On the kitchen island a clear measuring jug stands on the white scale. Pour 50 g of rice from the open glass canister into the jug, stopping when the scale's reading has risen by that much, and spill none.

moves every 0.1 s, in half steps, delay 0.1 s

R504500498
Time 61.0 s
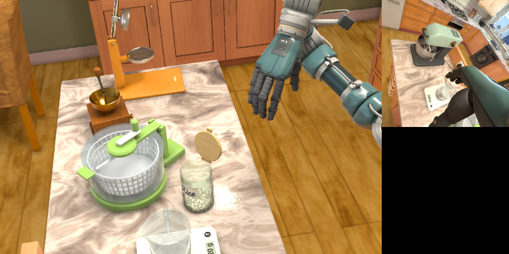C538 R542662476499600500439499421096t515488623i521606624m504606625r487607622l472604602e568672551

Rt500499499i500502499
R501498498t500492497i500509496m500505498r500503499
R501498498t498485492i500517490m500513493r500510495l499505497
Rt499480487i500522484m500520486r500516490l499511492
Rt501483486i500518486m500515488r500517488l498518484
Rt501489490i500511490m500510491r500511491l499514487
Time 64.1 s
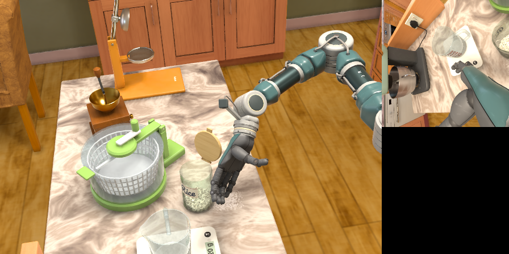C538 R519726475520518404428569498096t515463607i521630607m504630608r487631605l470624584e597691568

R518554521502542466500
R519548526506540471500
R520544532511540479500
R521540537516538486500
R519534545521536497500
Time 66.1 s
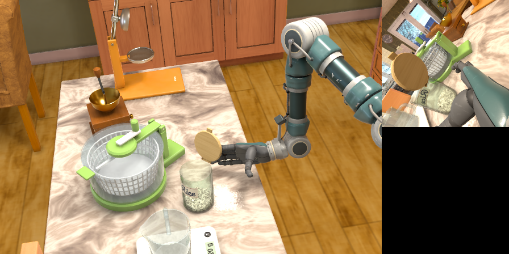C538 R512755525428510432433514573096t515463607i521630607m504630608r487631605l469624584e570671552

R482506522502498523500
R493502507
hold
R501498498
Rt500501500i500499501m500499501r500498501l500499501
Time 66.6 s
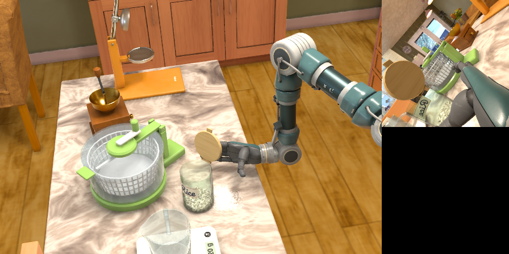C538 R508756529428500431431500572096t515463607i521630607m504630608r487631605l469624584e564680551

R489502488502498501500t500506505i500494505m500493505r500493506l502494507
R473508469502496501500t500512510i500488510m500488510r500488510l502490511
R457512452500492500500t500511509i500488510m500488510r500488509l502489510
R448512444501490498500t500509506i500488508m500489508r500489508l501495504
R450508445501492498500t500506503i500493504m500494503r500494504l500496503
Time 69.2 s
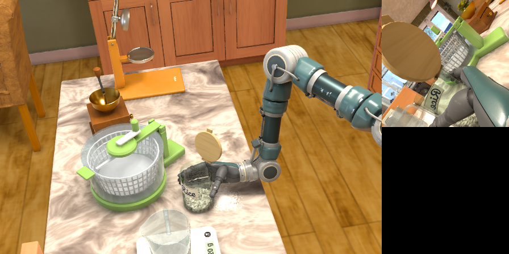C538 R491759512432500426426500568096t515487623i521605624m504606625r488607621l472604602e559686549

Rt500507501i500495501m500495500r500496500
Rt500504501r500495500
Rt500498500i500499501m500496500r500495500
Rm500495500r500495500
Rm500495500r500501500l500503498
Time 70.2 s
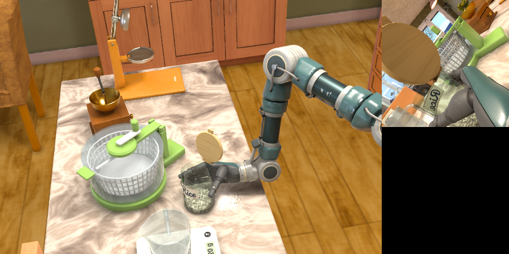C538 R491759511432500426426500568093t515491624i521602625m504595625r488598621l472605602e559686549

R501486498i499476503l500498501
R502472497i499476503l500497502
R502454497i500477503l500498501
R500438493i500477502
R497422486503500502500t504546500i499477502l500498501
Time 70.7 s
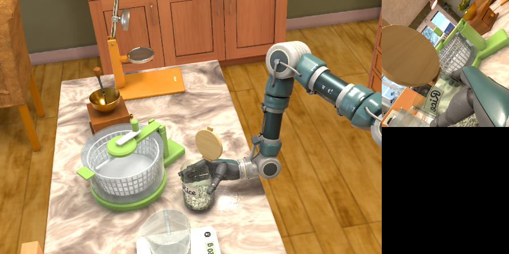C538 R491754511432500426426500568088t513493624i521600626m504593625r487596622l472604603e562682550

R492412476507498504500i499477502l500497502
R486406463517498511500
R480408452525498516500
R480426449532500517500
R477444450533500519500
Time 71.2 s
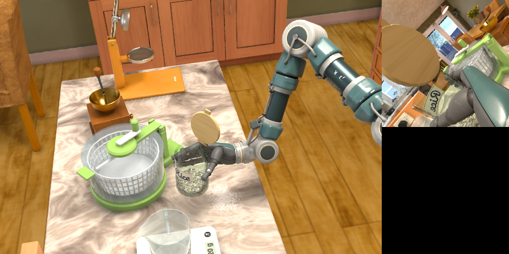C538 R487732504433504426426488567088t514493624i521600626m504593625r487596622l472599605e572671554

R478456453534500521500
R478466453534498521500t505546500i499478502
R478474456534498521500e479516492
R479480458534498521500
R477484462534500521500
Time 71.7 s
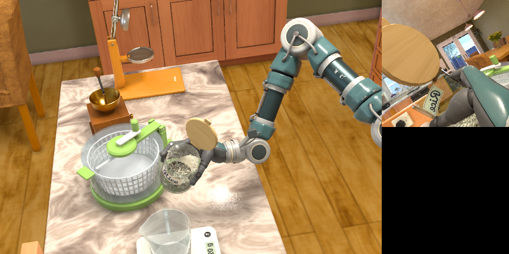C538 R481722492431514429431455557088t515493624i520600626m504593625r487595622l472599605e569670552

R476488463534500521500
R475494465534500521500
R474498467534498521500
R473502469534498521500
R472506473532500520500
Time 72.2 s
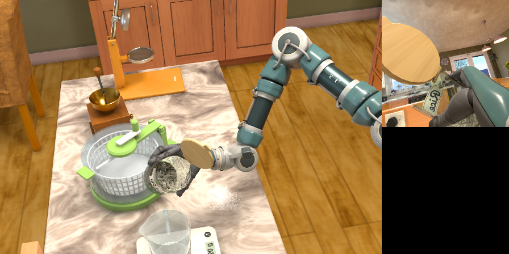C538 R473721483428522434442428539088t516493624i520600626m504592625r487595622l472599605e562675549

R471510475532500520500
R469512478532500520500t501546500i500478503m500492500
R469514485529500518500
R475514491524500515500
R488508497
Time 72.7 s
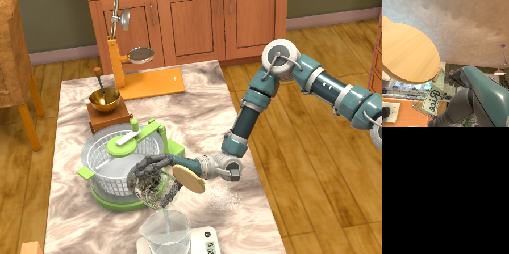C538 R464724477424527441457411515088t516493624i520599626m504592626r487595622l472599605e556682545

Rt500546500i500478502
hold
R504494500502500501500
hold
hold
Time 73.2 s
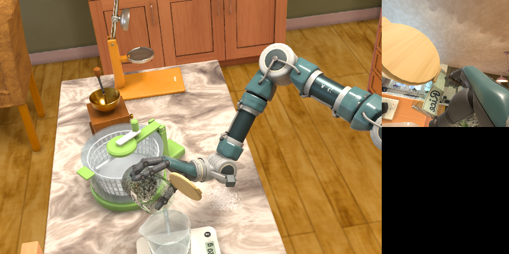C538 R462726477423528442460409510088t515493624i521599626m504592626r487595622l472599605e554683544

R504498500502500501500
R503496502508498505500
R502496501517496511500
R504494498525496516500t499546500i500479502
R510494492530498519500
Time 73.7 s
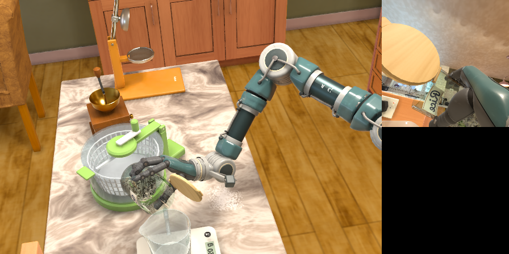C538 R462726477423528443463407504088t515493624i521599626m504592626r487595622l472599605e554683544

R513492487532500520500
R513490487530500519500
R511490486527500517500
R510488488527500517500
R512488489525500516500
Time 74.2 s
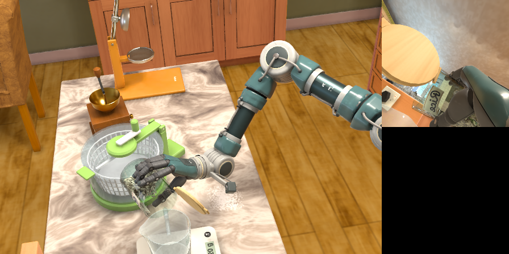C538 R463724474418529450479405479088t514493624i521599626m504592626r487595622l472599605e555681544

R512488489524500515500
R513488487524500515500t503547499i499477502m500490499r500496500
R512486489522500514500
R510490492515498510500i499477502
R506496499503498502500i500477501r500495500
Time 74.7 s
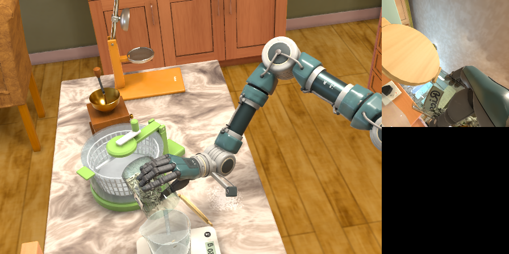C538 R465722471414528457491410458087t516493624i521599626m504592626r487594622l472599605e556678544

R498502506490500494500
R495504511481500488500
R499502509486500491500t500546497i500478501m501488499
hold
hold
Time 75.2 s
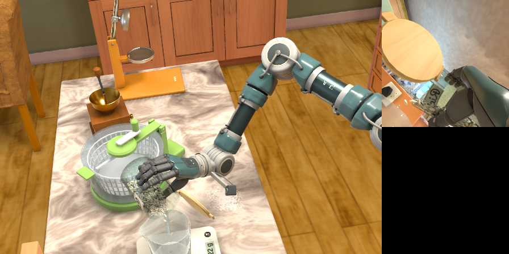C538 R464723472416529454487408464084t518496625i520597626m504593625r487595622l472599605e556679544

R504496500t499545496i500477501m500487499
hold
R503496499502502501500
R505496496508504505500
R506496494512506510500t499545496i500476501m501486499
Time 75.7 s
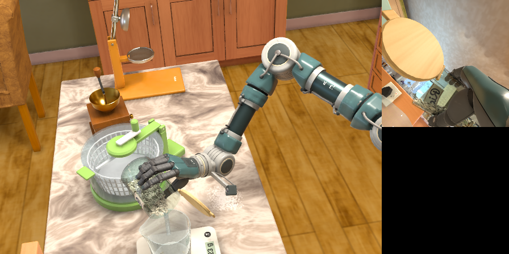C538 R464723472416529455487408464082t518498625i520597626m504594625r487595622l472599605e556679544

R506496494516506512500
R505496496514506511500
R506496499509504508500
R504498500500502500500
R500502507488500493500
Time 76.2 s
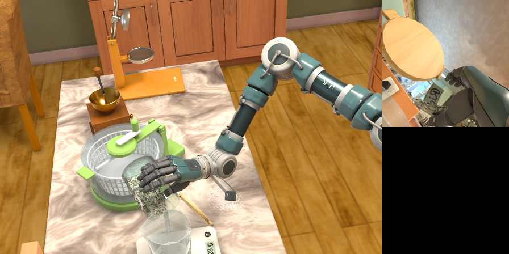C538 R465722471411526462493411455082t519498625i520597625m504594625r487596622l472599605e556679544

R498504511481500488500
hold
R502498501497500498500
hold
hold
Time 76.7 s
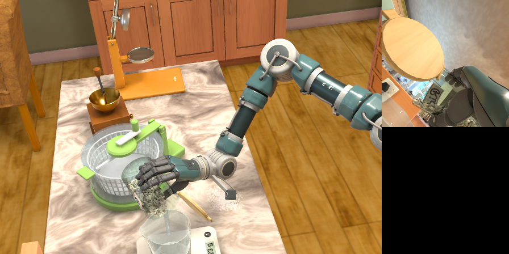C538 R464724473413528460488408463082t519498625i520597625m504594625r487595622l472599605e555680544

hold
hold
R505494503
hold
hold
